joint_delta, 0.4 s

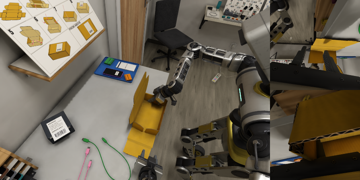R joints 81 25 -103 107 -139 76 -86, 486 -55 24, 56 0 -83, 0 100 0, 9. L joints 23 75 -38 98 -55 62 -96, 394 281 41, 11 -76 -64, 98 -1 18, 50. Torso joints 383. Base. Camera 410 525 770, 20 -63 -75, -94 -35 5

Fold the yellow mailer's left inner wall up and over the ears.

R495499495499487498507491 L395545510439589468311500 B500500500
